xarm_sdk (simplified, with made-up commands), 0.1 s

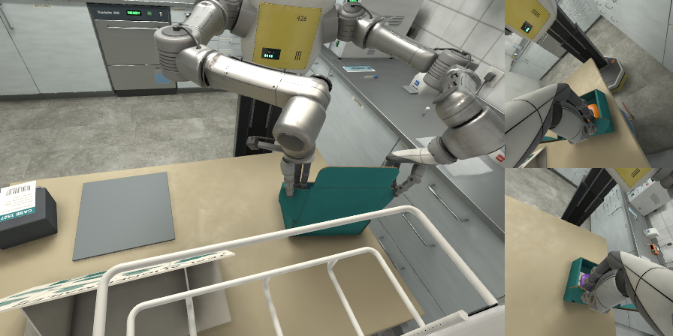R 698 -67 189, 33 8 -94, -87 41 -27, 0, tips 17 43 133, 24 57 134, 6 56 134, -11 55 131. L 703 218 190, 33 -9 -94, 89 37 27, 0, tips 17 -43 134, 24 -57 135, 6 -57 135, -11 -55 131. Base. Camera 1089 -269 686, -68 16 -72, 11 99 12
right.set_servo_cartesian([697.9, -67.3, 189.3, -164.1, 11.7, -112.1])
right.set_gripper_position(0)
right.move_thumb(17.4, 42.8, 133.0)
right.move_index(23.7, 56.6, 134.5)
right.move_middle(6.2, 56.3, 134.1)
right.move_ring(-11.0, 54.8, 131.2)
left.set_servo_cartesian([703.2, 217.5, 190.1, 163.8, 11.8, 109.3])
left.set_gripper_position(0)
left.move_thumb(17.4, -43.3, 133.6)
left.move_index(24.1, -57.2, 135.1)
left.move_middle(5.7, -56.7, 134.6)
left.move_ring(-11.0, -55.1, 131.2)
base.move(0.0, 0.0, 0.0)

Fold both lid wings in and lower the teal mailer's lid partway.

right.set_servo_cartesian([691.6, -64.0, 189.3, -165.7, 11.9, -122.4])
right.move_thumb(19.4, 76.8, 115.0)
right.move_index(20.7, 37.7, 124.5)
right.move_middle(5.6, 46.6, 128.9)
right.move_ring(-11.5, 49.2, 128.9)
left.set_servo_cartesian([696.4, 215.1, 189.8, 165.7, 11.7, 119.7])
left.move_thumb(20.4, -79.4, 113.6)
left.move_index(20.4, -34.8, 123.4)
left.move_middle(5.5, -47.7, 130.2)
left.move_ring(-11.3, -49.7, 128.7)
base.move(0.1, -0.2, 0.0)
